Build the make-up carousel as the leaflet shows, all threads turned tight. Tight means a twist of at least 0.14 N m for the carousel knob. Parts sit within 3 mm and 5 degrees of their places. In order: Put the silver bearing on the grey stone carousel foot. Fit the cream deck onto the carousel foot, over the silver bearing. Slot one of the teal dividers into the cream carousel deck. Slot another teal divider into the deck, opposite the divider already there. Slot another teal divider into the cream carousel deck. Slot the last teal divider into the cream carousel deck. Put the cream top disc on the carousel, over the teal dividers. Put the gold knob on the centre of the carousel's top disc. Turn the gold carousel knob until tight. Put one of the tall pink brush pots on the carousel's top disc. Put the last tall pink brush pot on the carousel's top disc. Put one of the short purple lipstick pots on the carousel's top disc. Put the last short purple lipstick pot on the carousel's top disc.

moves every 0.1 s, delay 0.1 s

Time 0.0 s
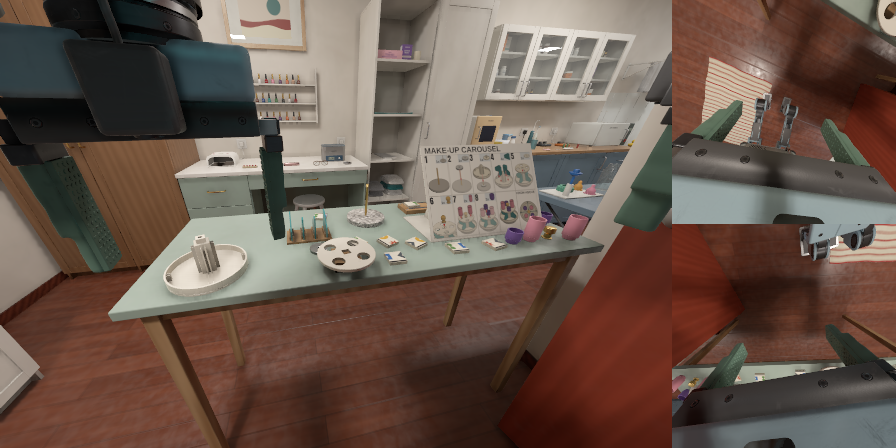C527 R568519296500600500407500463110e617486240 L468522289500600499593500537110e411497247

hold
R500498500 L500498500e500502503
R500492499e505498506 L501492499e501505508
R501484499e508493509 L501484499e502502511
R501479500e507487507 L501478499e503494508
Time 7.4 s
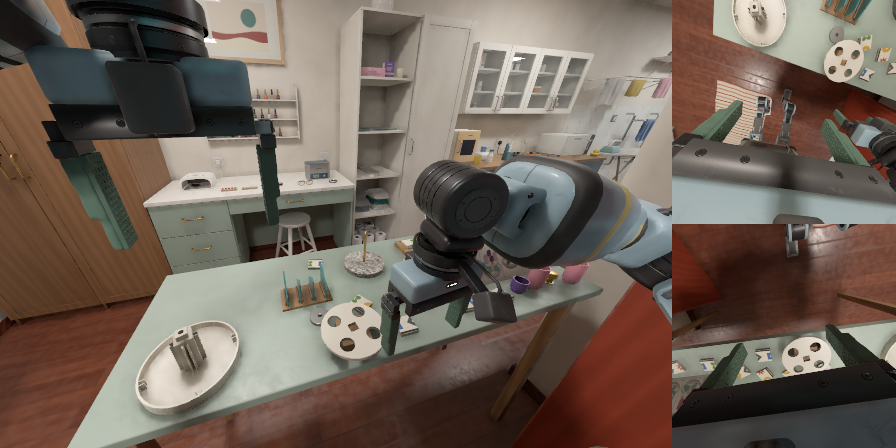C527 R528574308500600500407500463110e604536305 L465523296500600500593500536110e413504251

B566506480
B563506481
B558506483
B551505485
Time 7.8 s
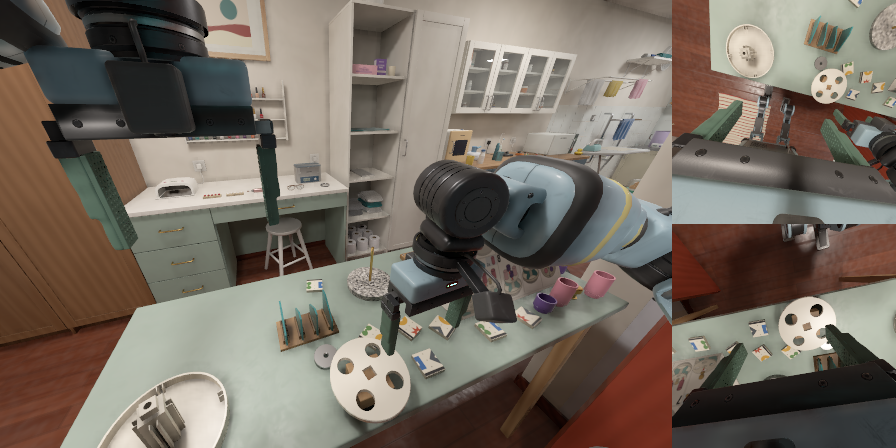C527 R528574307500600500407500463110e604536305 L465523296500600499593500536110e413504251

B543505487
B535504489
B525503492
B516502495
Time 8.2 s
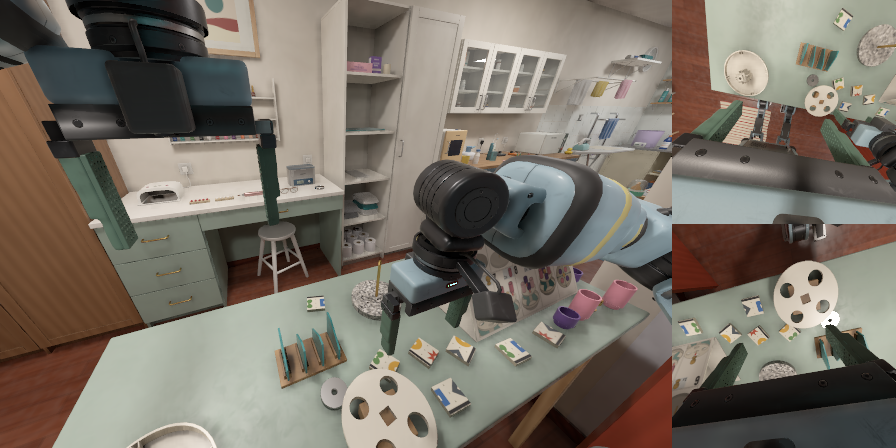C527 R528574307500600500407500463110e604536306 L465523296500600499593500536110e413504253

hold
hold
R501499498500499500462 B500500500
R499501499500497500500
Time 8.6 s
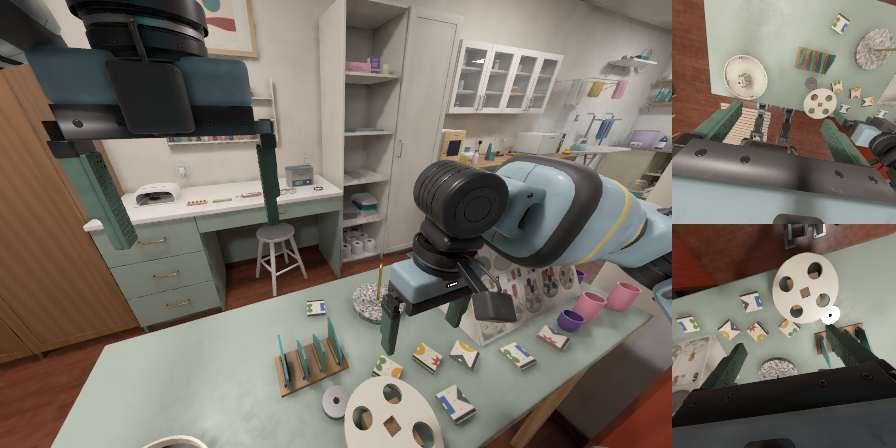C527 R528574308500600500407500463110e603536308 L465523296500600499593500536110e412504255

R497503501499493499500
R496505500498485499500
R495506499497477498500
R493509498497471497500
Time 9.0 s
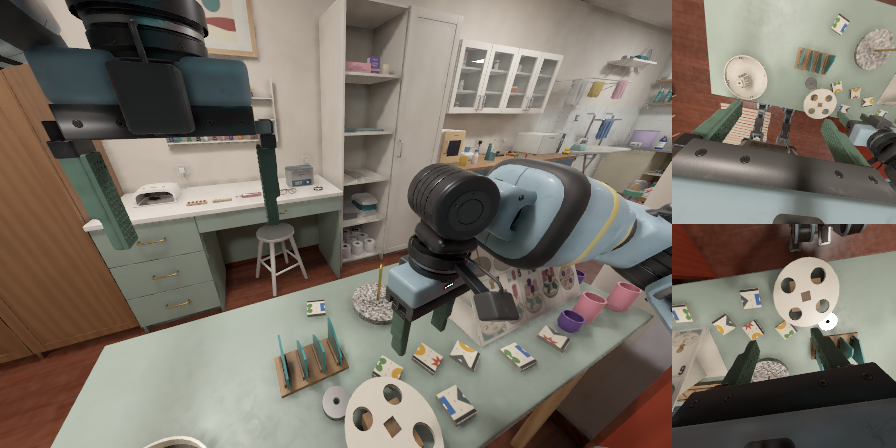C527 R527575307501600498415500448072e602537309 L465523296500600499593500536110e412504255

R492510499497468497500
R492510499496466496500
R492509499497466496500e483497508
R492510500498466496500e484490506 Le500499500
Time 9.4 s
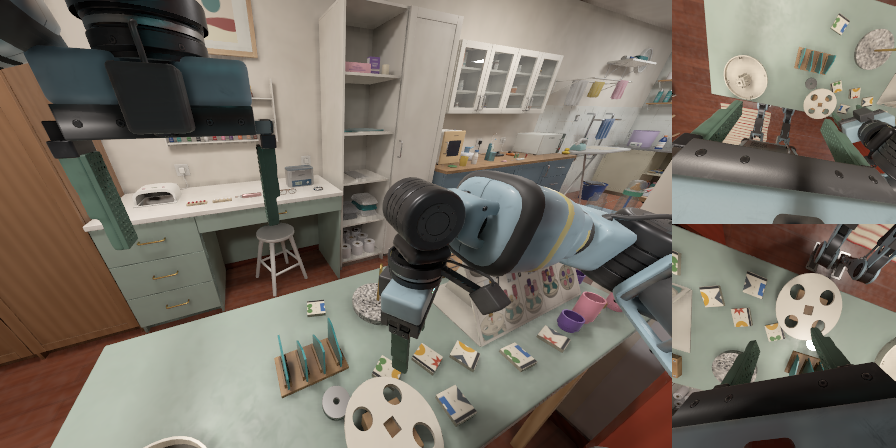C527 R523579307509599495448500414072e595540312 L465523296500600499593500536110e412504255

R492510501499466495500e484487505
R492510500499466495500e483489505
R492509501500466495500e482492505
R492509501500467495500e483490504
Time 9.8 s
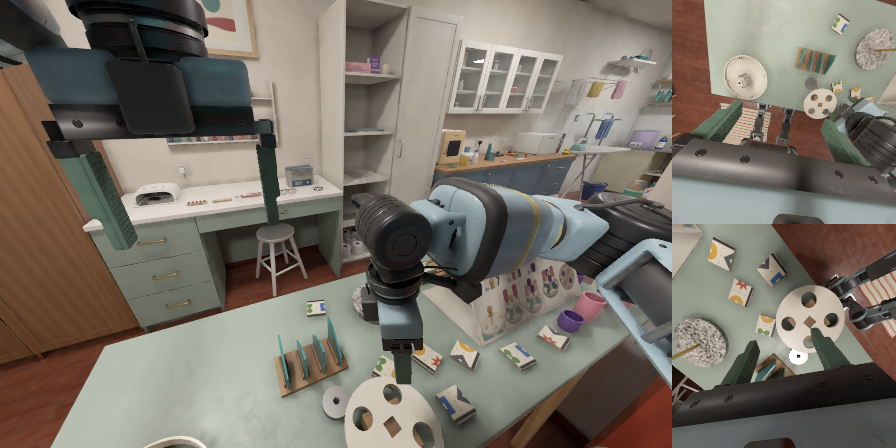C527 R520583307517599500497500400072e588535315 L465523296500600499593500536110e412504255

R492509501501467495500e482494504
R491510502502466495500e483497504
R491511502502465496500
R490509502502466496500
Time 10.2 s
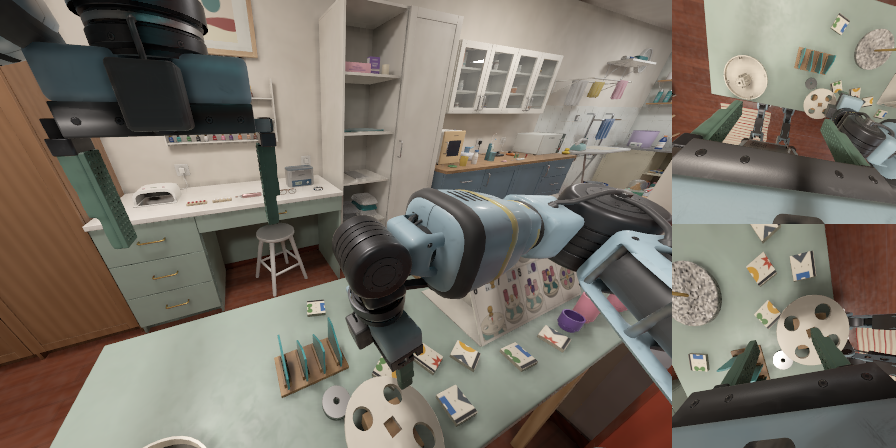C527 R516587307522597511546500411072e581532317 L465522296500600499593500536110e412503255

R490508502503467496500
R489510502504466496500
R489510502504466497500e494502502
R489510502504466498500e498501501
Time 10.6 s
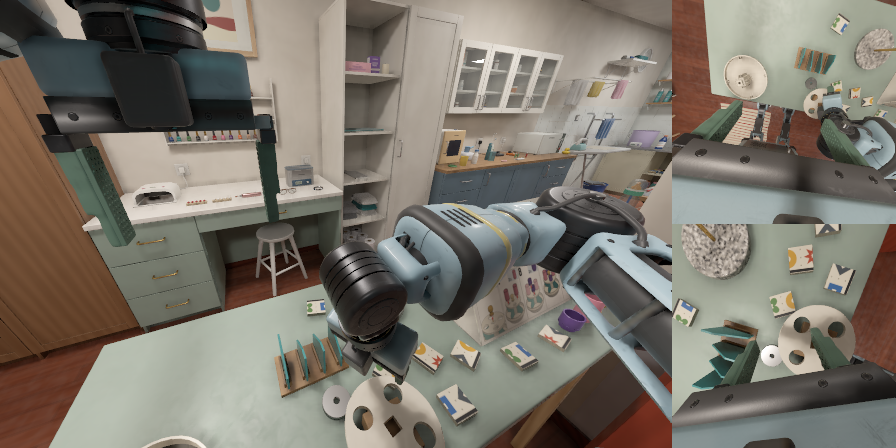C527 R512591308518595526583500444072e576534318 L465522296500600499593500536110e412503255

R489509502505466499500e500503500
R488510501505465499500e502505500
R487510501505466499500e505506501
R487510501505466500500e509505500
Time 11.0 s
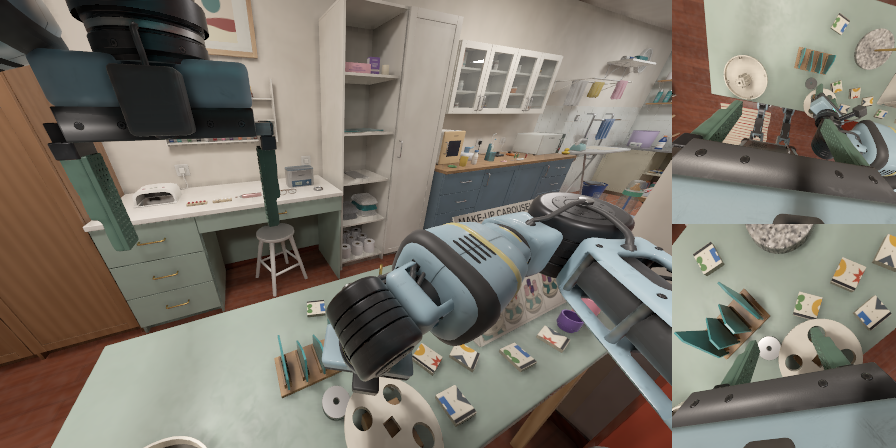C527 R507596309503592539600500492072e575536319 L465523296500600499593500536110e412504255

R487509500505466501500e514511498
R487509499505466501500
R487509499504467502500
R487509499504466502500
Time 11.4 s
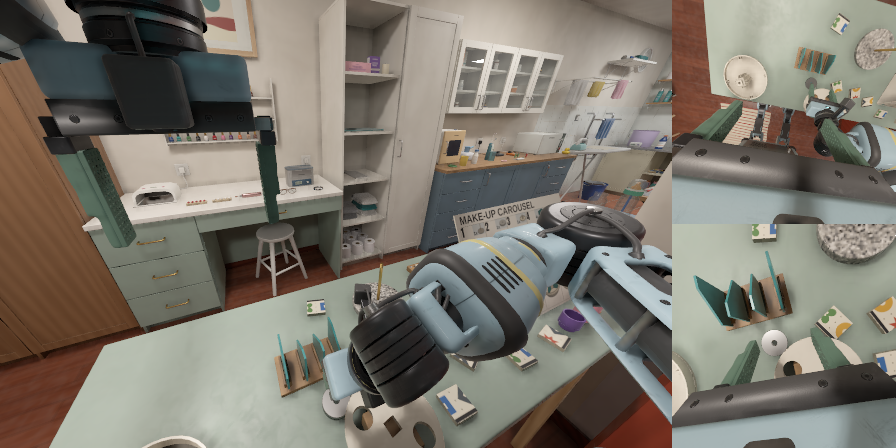C527 R501599309481589541591500542072e580539318 L465522296500600500593500536110e412503255

R487510498504466503500
R489509498503470503500
R490507498503474503500
R493505498502482502500
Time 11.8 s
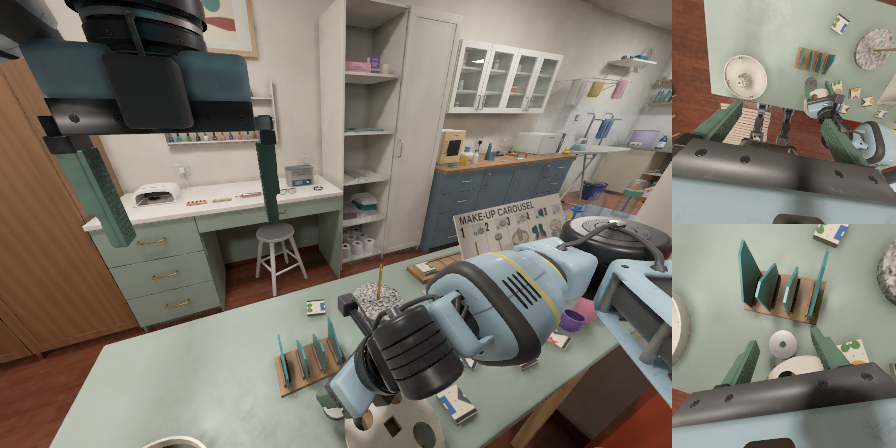C527 R496603308460586532563500578072e589544315 L465522296500600500593500536110e412503255

R496503498501490501500
R498501499500495501500
R499500500500497501500
hold
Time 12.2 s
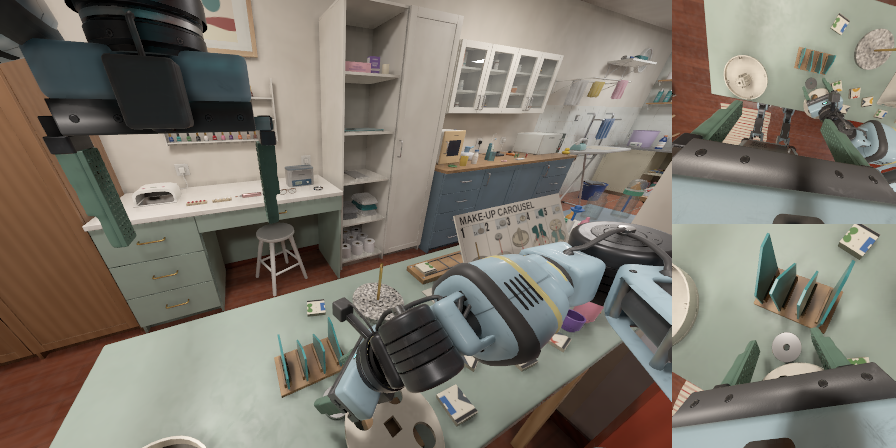C527 R494604307454585527550500586072e592545314 L465522296500600499593500536110e412503255

hold
R500500500
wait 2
R500508499499499499500
R499516498499498499500e496506501
R499522498500498500500e497509501
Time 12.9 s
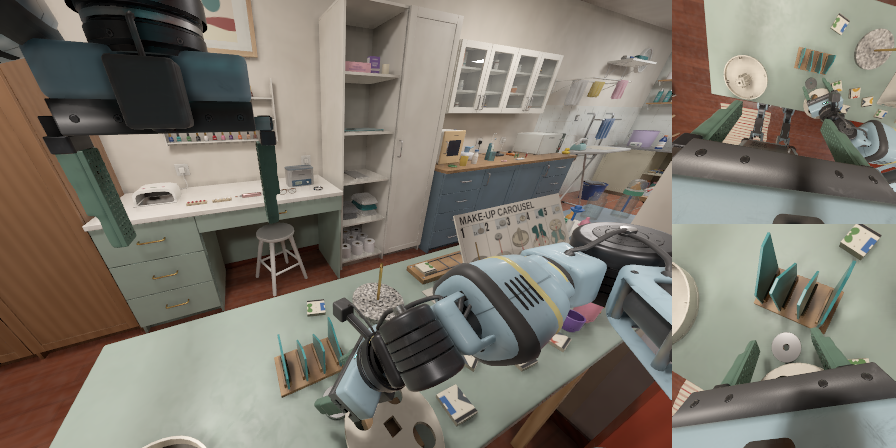C527 R494605307454585526549500587072e593546314 L465522296500600500593500536110e412503255

R500524498
R501520499
R500511500
R500506500
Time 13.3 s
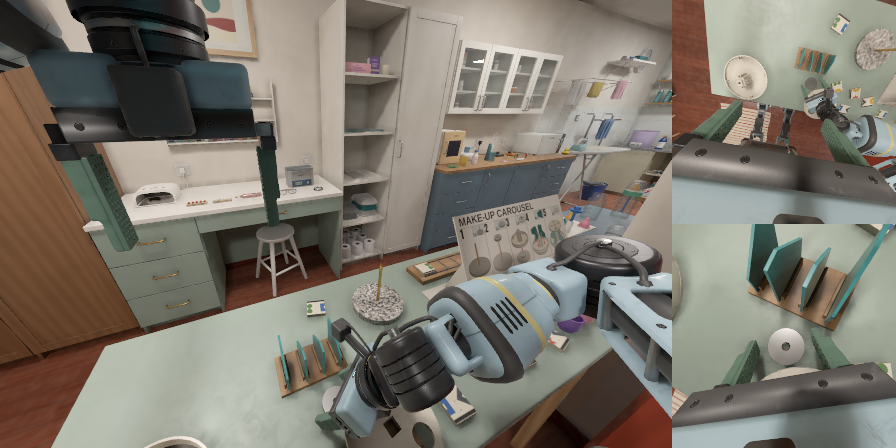C527 R494615307454585525548500588072e591551315 L465523296500600499593500536110e412504255

R500504500
R500503500
hold
hold
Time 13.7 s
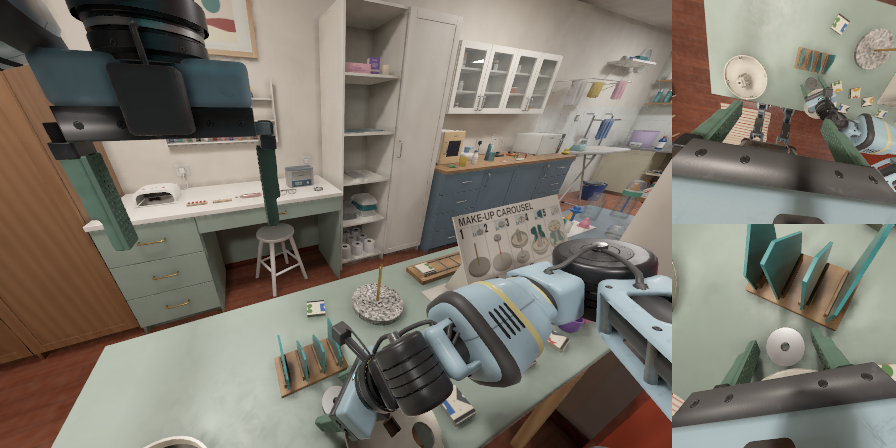C527 R494617307453585525548500588072e591552315 L465523296500600500593500536110e412504255

R500503500500500499460
R500503500500500499460
R500503501500500499460
R501503502500500499460
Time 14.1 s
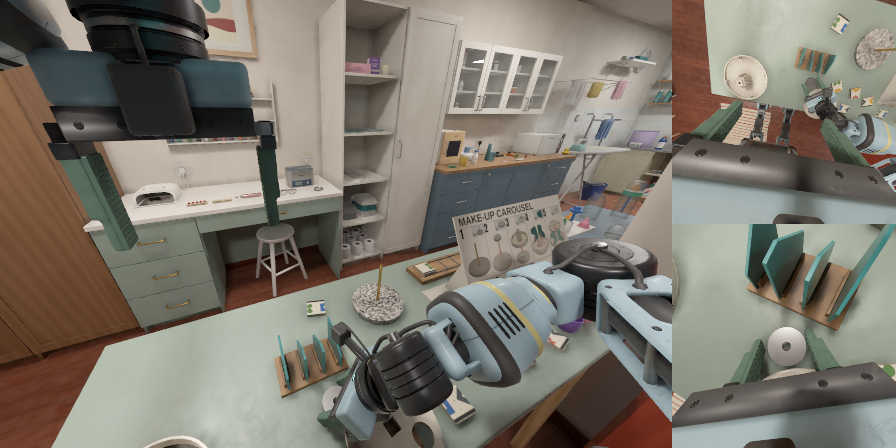C527 R494617307453585525548500588052e591552315 L465523296500600500593500536110e412504255

R501503502500500499490
R501503502500500499490
R501503502500500499490
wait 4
R499497502
R497490503500502500500
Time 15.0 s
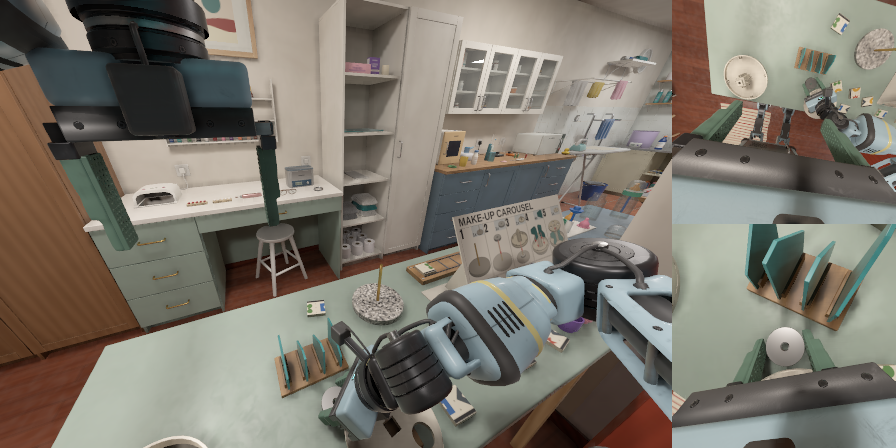C527 R494617307453585524547500588051e591552315 L465523296500600500593500536110e412504255

R493475503501504500500
R491462502500507500500
R488452504500510500500
R487448507500511500500
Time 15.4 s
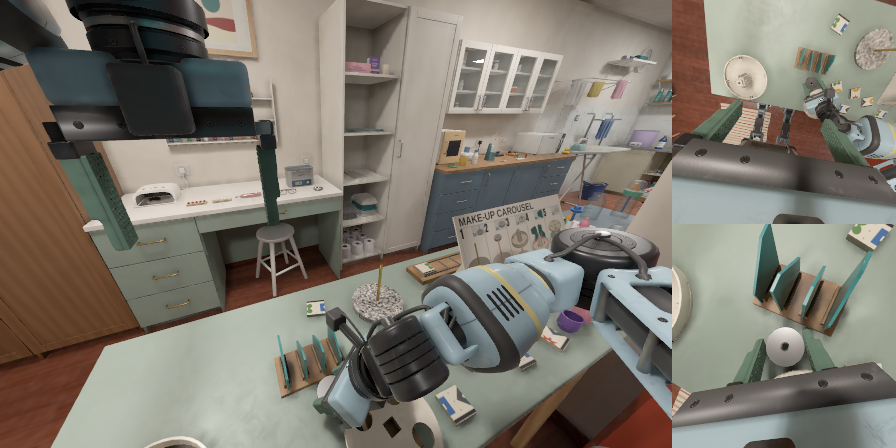C527 R491607308455585527552500585051e588547316 L465523296500600499593500536110e412504255

R489453514500510500500
R495461521500508501500e497477497
R508472529500506501500e515486493
R521479536500505500500e528492489
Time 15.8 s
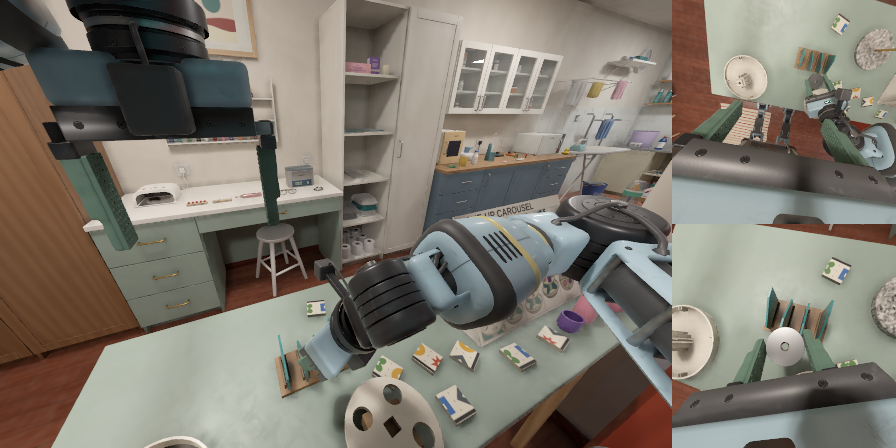C527 R487588314460585534564500577051e584535316 L465523296500600499593500536110e412504255

R534485539500506500500
R542488539500507500500
R545489539500507500500
R545491540500507500500
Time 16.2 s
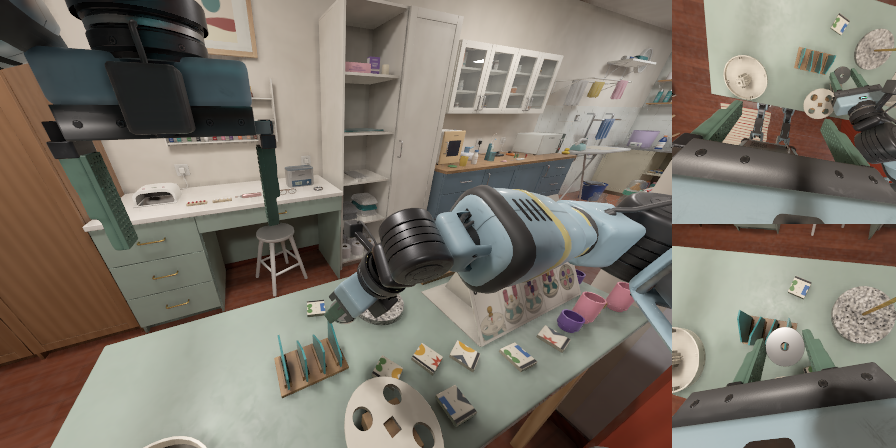C527 R500580330462585537571500571051e598534310 L465523296500600499593500536110e412504255

R545494542500509500500
R542496542500510500500e523504484
R536499539500510500500e514501489
R529500533501509500500
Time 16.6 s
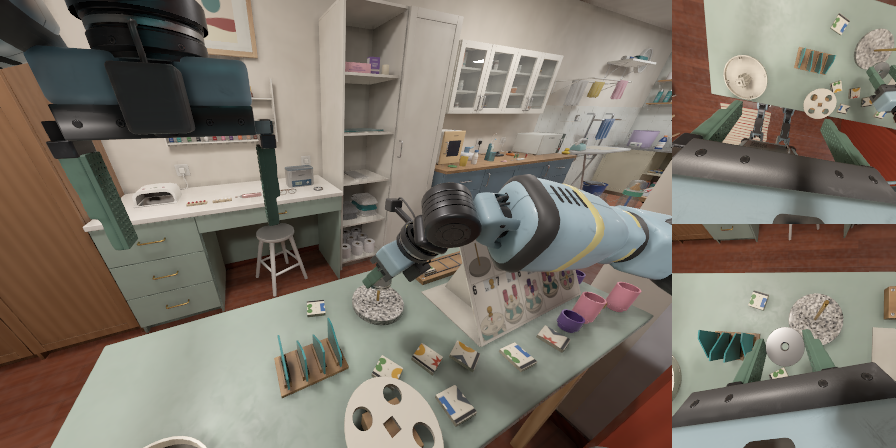C527 R519577347467585541579501561051e611537302 L465523296500600500593500536110e412504255

R519502523501506500500
R511502513500504500500
R505501506
R503500502
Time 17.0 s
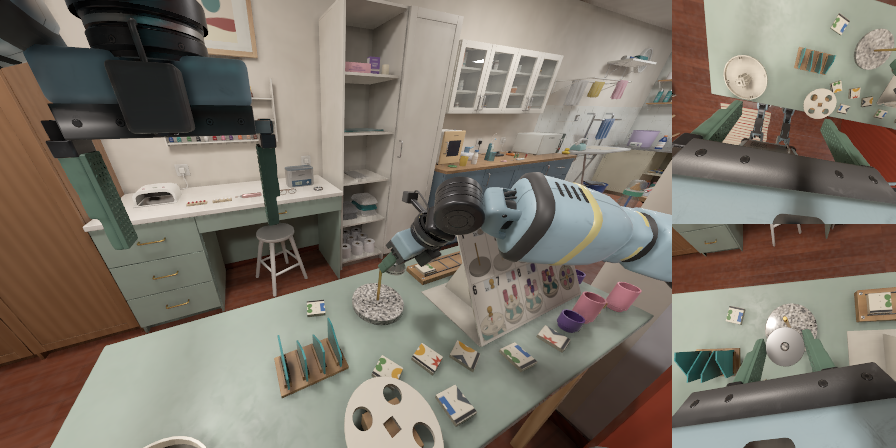C527 R528578358471585544584501554051e614538300 L465523296500600500593500536110e412504255

hold
hold
hold
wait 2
R497500504500500499500
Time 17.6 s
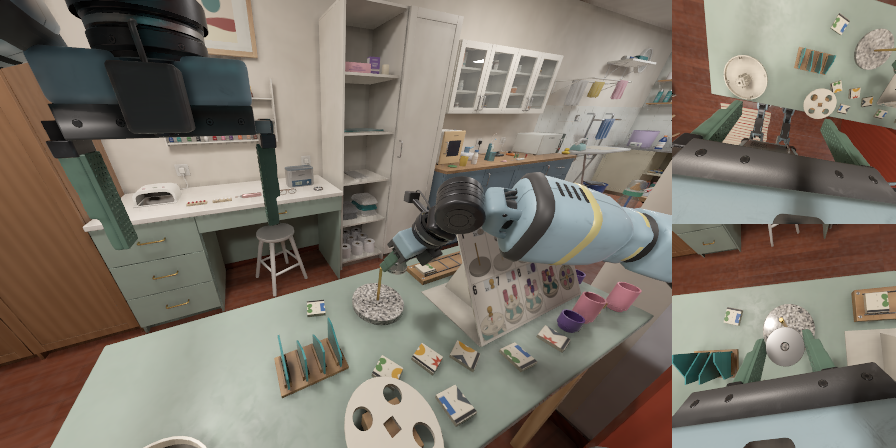C527 R529578358471585544585501553051e614539300 L465523296500600499593500536110e412504255

R494501509
R489502515500500499500
R486503520501500499500
R488503517501500499500
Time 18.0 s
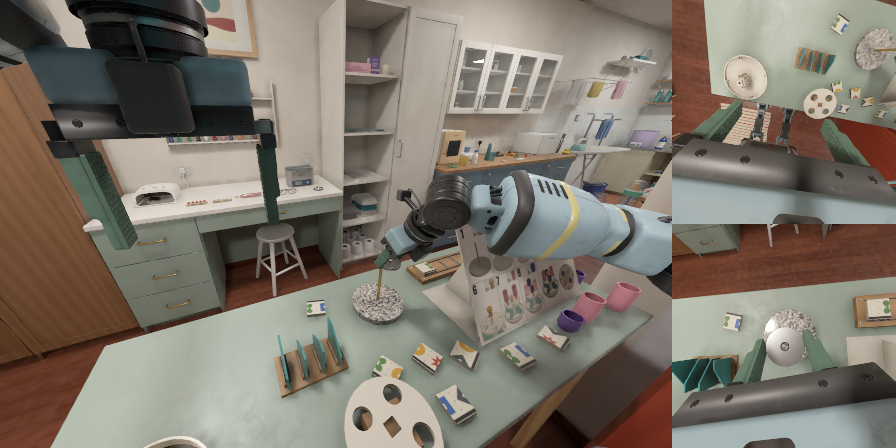C527 R526579363472585544585500553051e611538303 L465523296500600499593500536110e412504255

R492505512
R496506506
R499508502
R500507500
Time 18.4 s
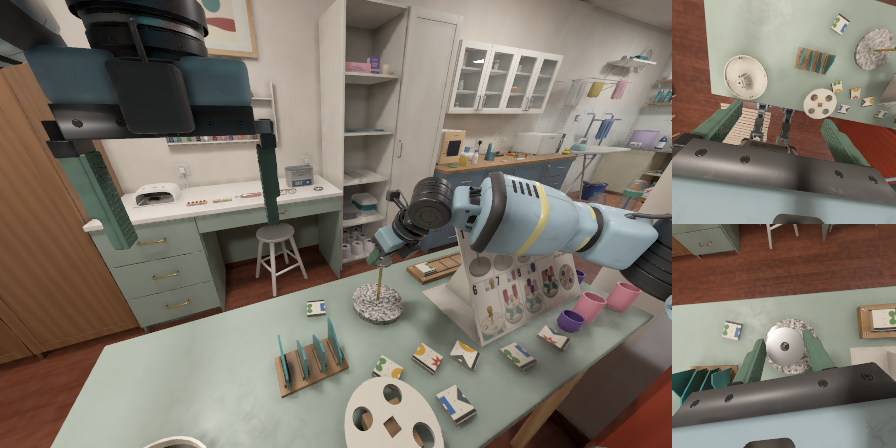C527 R523581368473585545585499553051e606538306 L465523296500600499593500536110e412504255

R500505500
R500503500
R500504500
hold
hold
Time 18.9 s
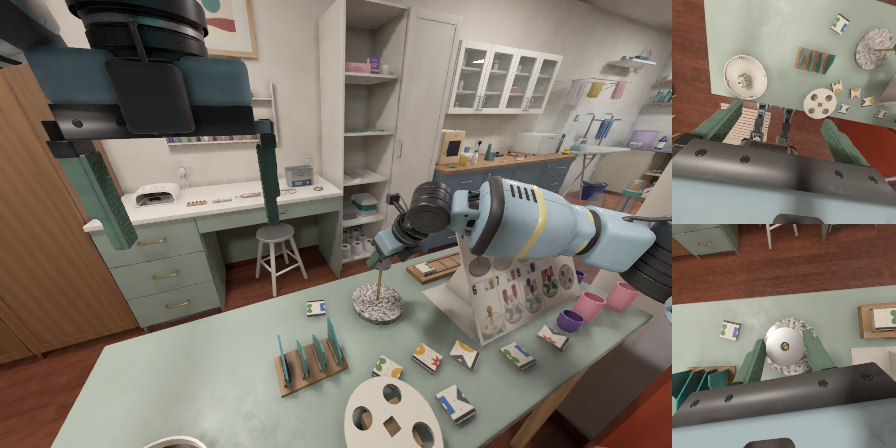C527 R523583368473585545585499553051e606539307 L465523296500600500593500536110e412504255

R499496500
R500489500
R501479498e500489498
R504476493
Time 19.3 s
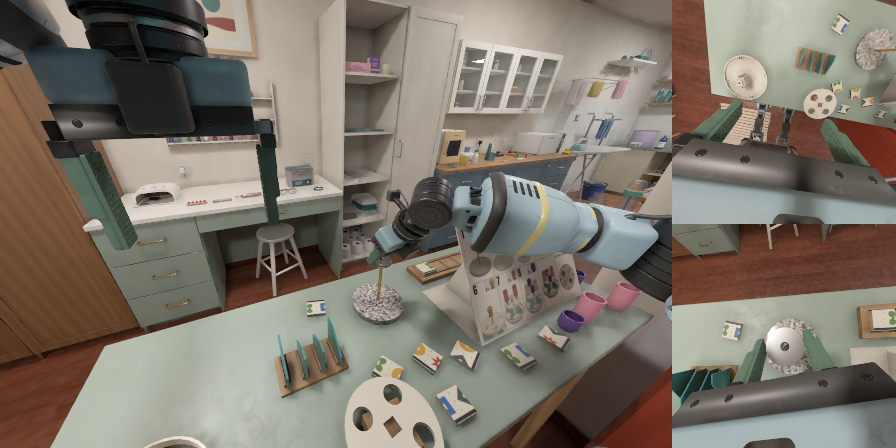C527 R523580367473585545585499553051e606539306 L465523296500600499593500536110e412504255

R509487485
R513502480
R512508482
R507507488
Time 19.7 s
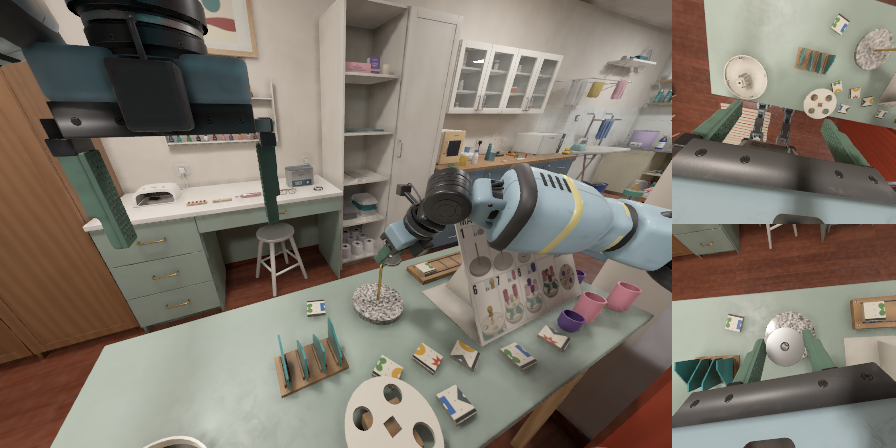C527 R527576361473585545585499553051e610537303 L465522296500600500593500536110e412504255

R504505493
R502503496499500500500
hold
hold
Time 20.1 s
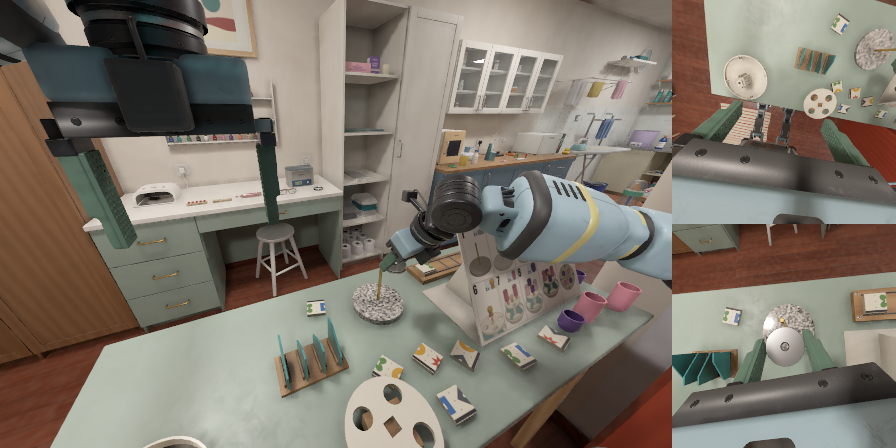C527 R529578358473585544585499553051e613538301 L465522296500600499593500536110e412504255

R500500500
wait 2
R498500504
R495501509
R490502516500500501500
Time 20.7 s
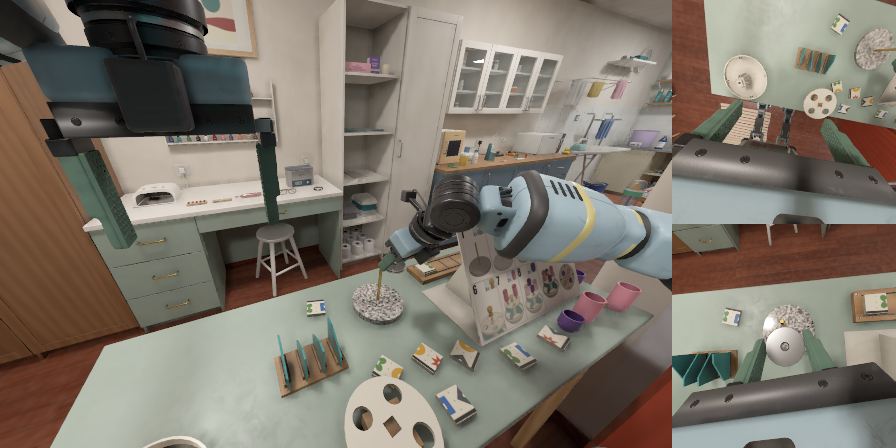C527 R528578359473585544585499553051e613538301 L465522296500600499593500536110e412504255

R488503520
R489504518
R493505512
R497506506
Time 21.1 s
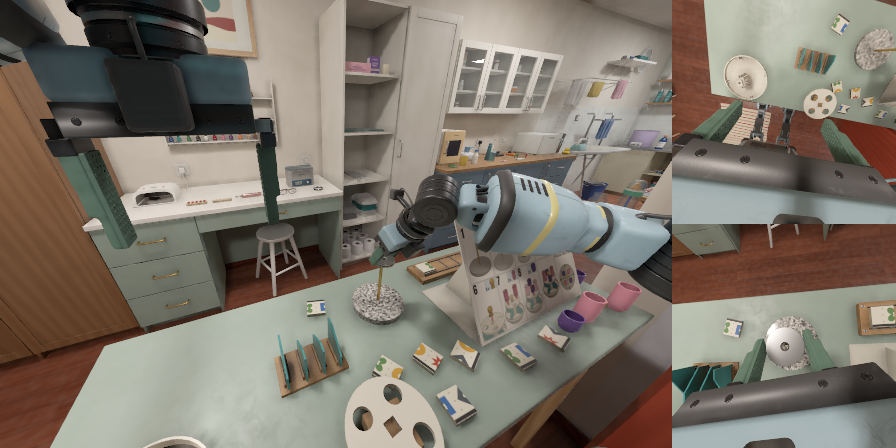C527 R524580367472585544585500553051e607538305 L465523296500600499593500536110e412504255

R499508502
R500507500
R500505500
R500503500
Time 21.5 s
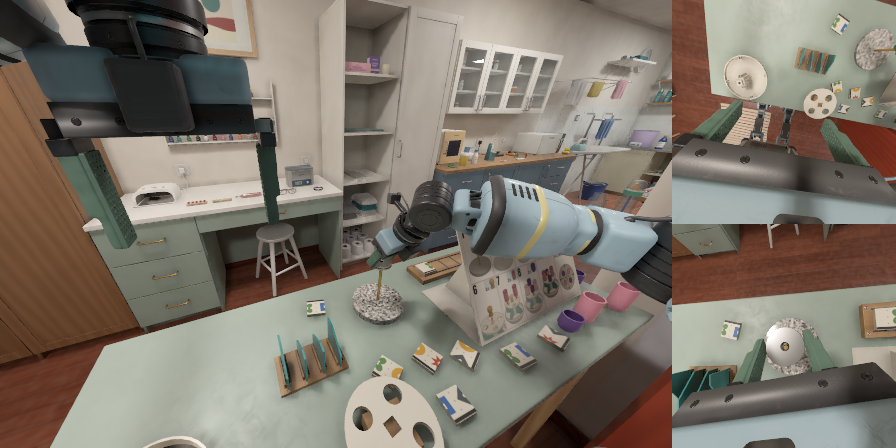C527 R523582368472585544585500553051e606539306 L465522296500600499593500536110e412504255

R500504500
hold
hold
hold
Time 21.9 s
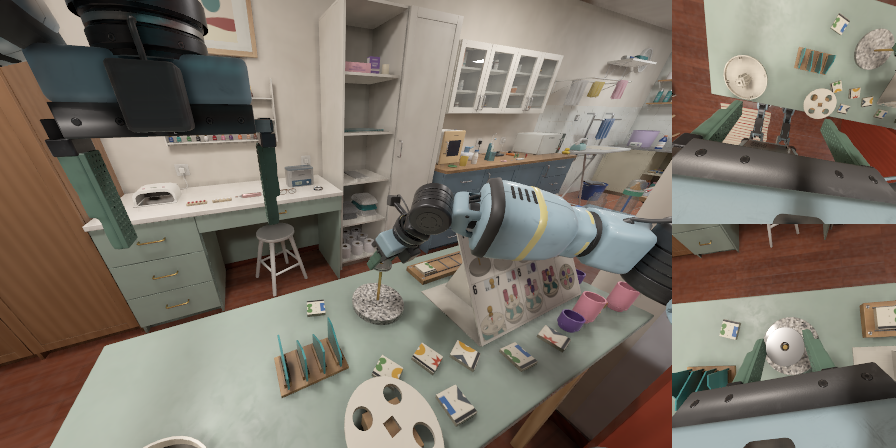C527 R523584367472585544585500553051e606540306 L465522296500600499593500536110e412504255

R500505500e501498499
R500511500
R500521501
R500530501
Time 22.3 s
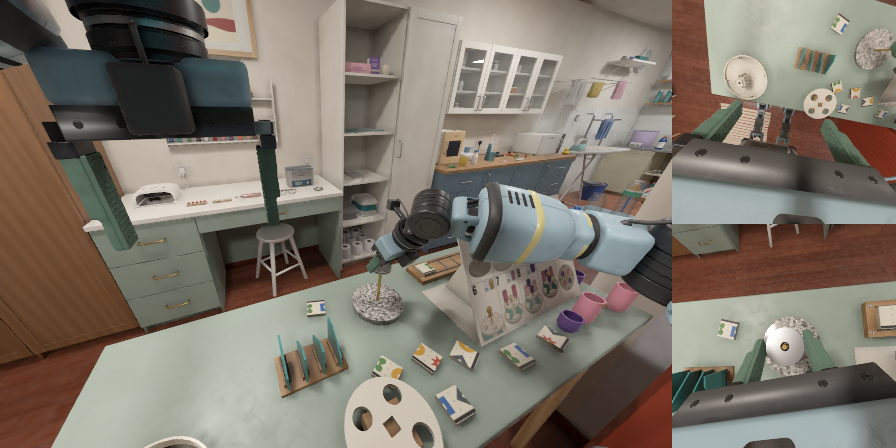C527 R523587368472585544585500553051e606540306 L465523296500600499593500536110e412504255

R500534501
R500535501
R500535500
R499532500
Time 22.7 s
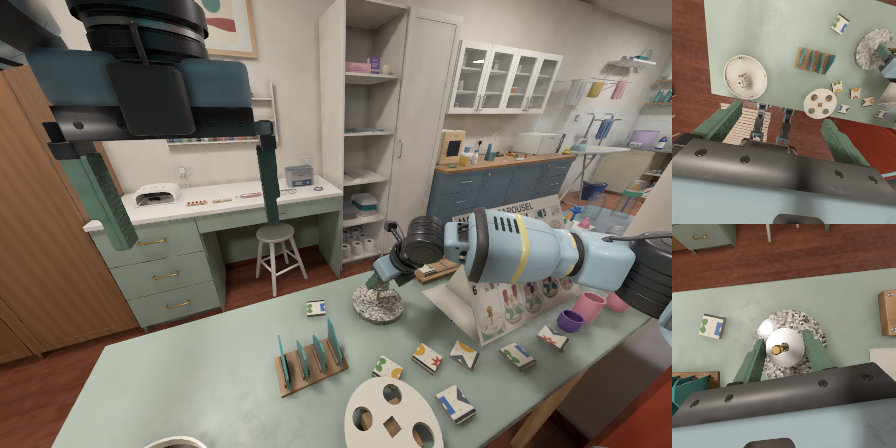C527 R523602368472585544585500553051e606545307 L465523296500600499593500536110e412504255

R500526500e499506501
R500518500
R500511500
R500506500
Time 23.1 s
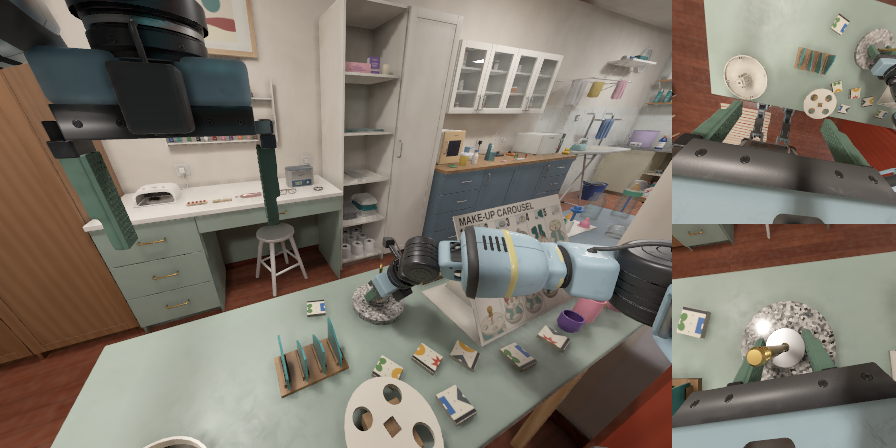C527 R523611368472585544585500553051e605548307 L465523296500600499593500536110e412504255

R500503500
R500503500
R500504500500500500500
hold
hold
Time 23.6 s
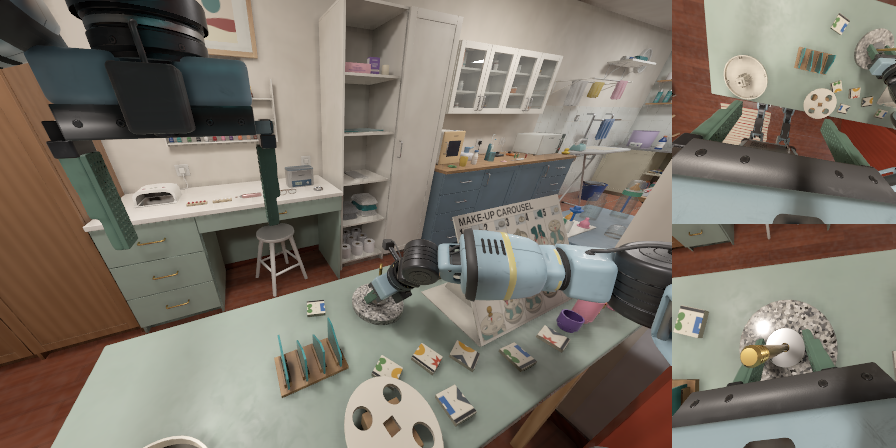C527 R523612368472585545585500553051e605549308 L465523296500600500593500536110e412504255

R500504500499500499516
hold
hold
hold
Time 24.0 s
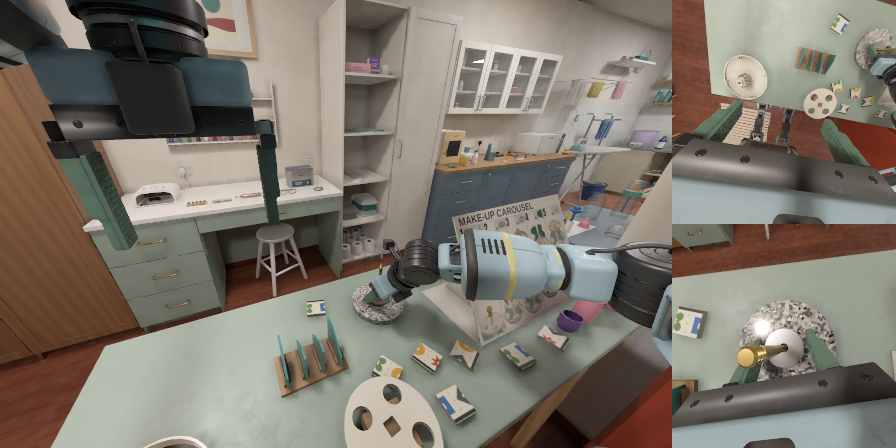C527 R523612368472585545585500553065e605549308 L465523296500600500593500536110e412504255

hold
hold
hold
hold
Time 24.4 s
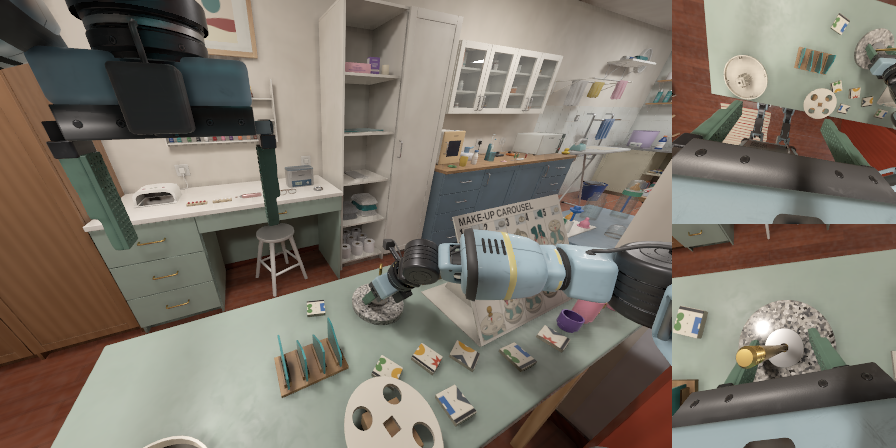C527 R523612368472585545585500553066e605549308 L465523296500600500593500536110e412504255

R500498498 L495503498e494497495
R502491495 L489507494e485496489
R504478493 L479512486e473502486
R506470490 L470517479e463509483
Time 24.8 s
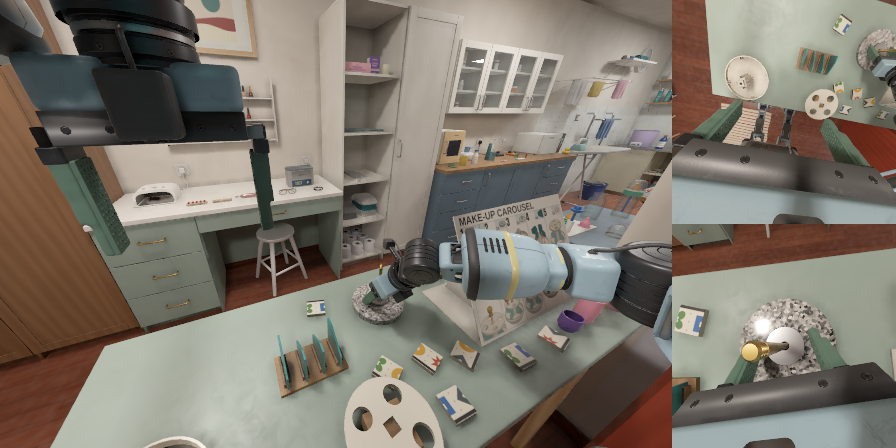C527 R523611367472585544585500553067e606548307 L463524295500600499593500537110e409503253

R506470490 L462523474e455515478
R505473492500500500500 L456527471
R501477494 L454529470
R496480494499500500478 L453529470500500500500e456516459
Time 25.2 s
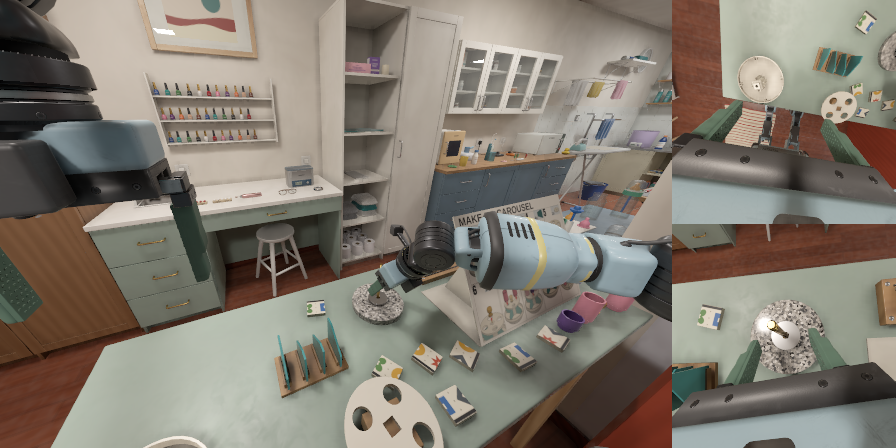C527 R526599363472585545585500553067e610545304 L448534285500600500593500536110e391509244

R487484487498499499500 L454528470e461512453
R478487478497499498500 L454527469
R467493468495499497500 L453528469
R459497461494498496500e469488518 L453529469
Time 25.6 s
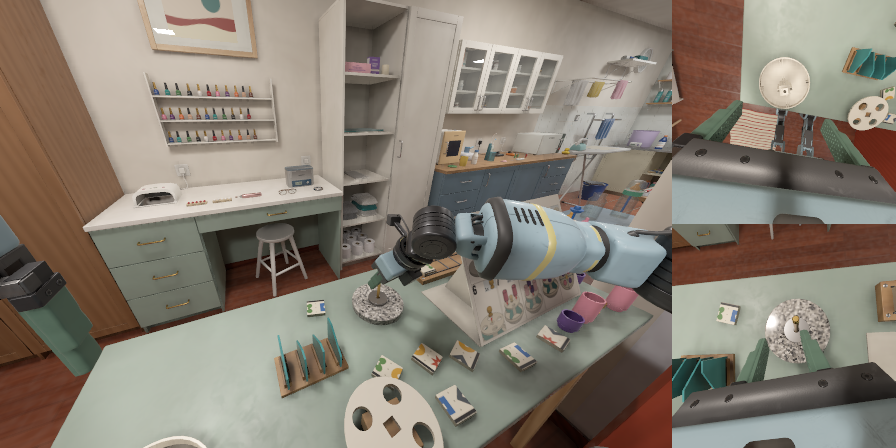C527 R521591357473586542584500554045e607542306 L428546272500600500593500537110e372517225

R456498457494498495500e461486520 L453529469
R456498456494498495500e457487519 L454528469
R455499454493497496500e454488517 L454528469
R455498455493497496500 L454529470500500501500
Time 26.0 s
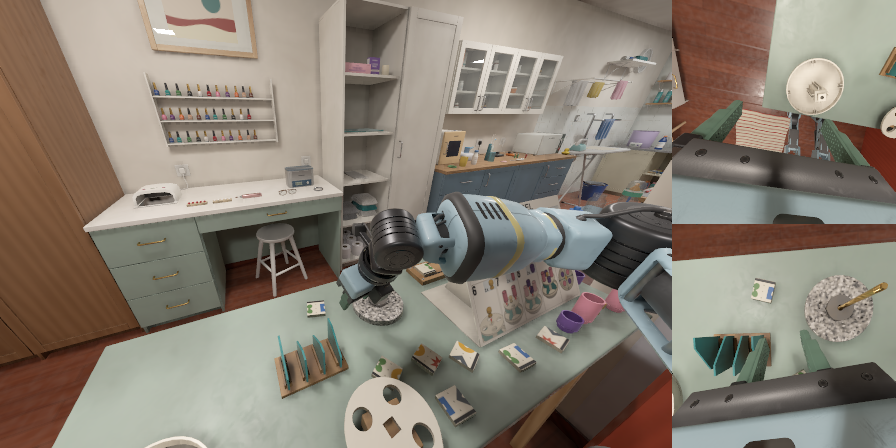C527 R503590340478591534583499556045e592537314 L408559259501600500593499536110e361531203

R454497455494498496500 L453528469
R454497455494498496500 L454528469
R455498455493498495500e441490504 L458525472
R455498455493498495500e441491500 L465521477
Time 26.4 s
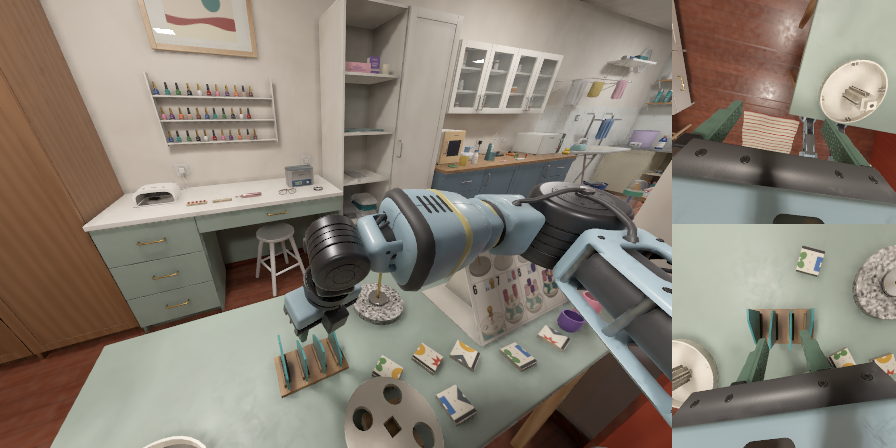C527 R483589320482595524581500559045e569532319 L388571245500600501593499536110e360542179

R456498456494497495500e442494496 L477514484
R456498456494497496500e442495491 L487508491
R456498456494498496500 L494505496
R455497455494498496500 L497502498
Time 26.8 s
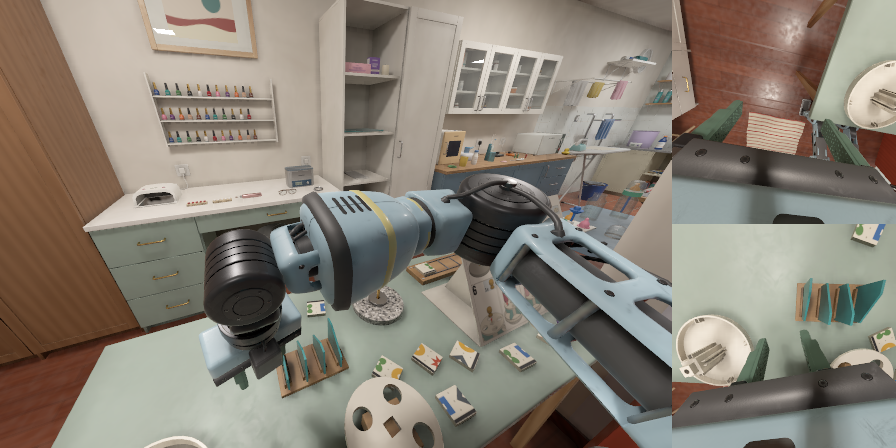C527 R464588301489598515579499562045e544529317 L378578238500600501593499536110e362546167

R455497455494498495500
R456497456494498495500e444502473 L499500500
R461498461494498496500e454501473
R467498467495498497500
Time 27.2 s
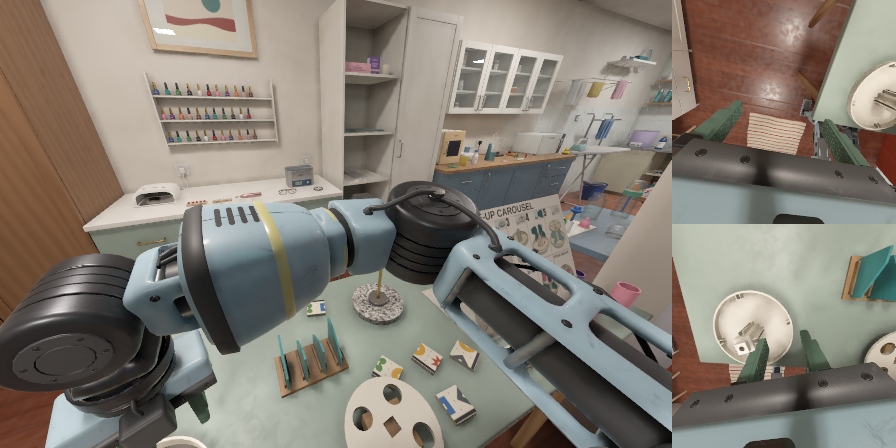C527 R445587282496600506577499564045e519530308 L377578238500600501593500536110e363547166

R482499481
hold
R500500501
hold
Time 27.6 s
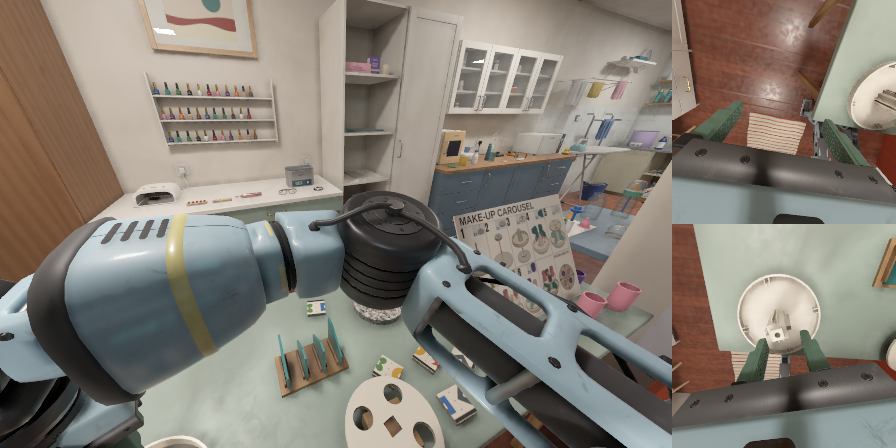C527 R436586273500600501576499565045e508530301 L377578238500600501593500536110e363546166

hold
hold
hold
Re498507501
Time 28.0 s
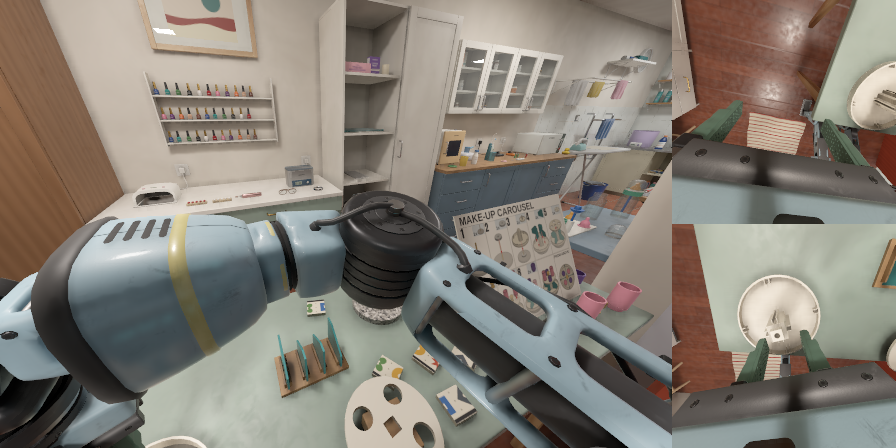C527 R436586273499600501576500565045e508530301 L377578238500600501593500536110e363546166

Re499514503
R500501500e498516503
R499504498500499500500e498515501
R497508494499497500500
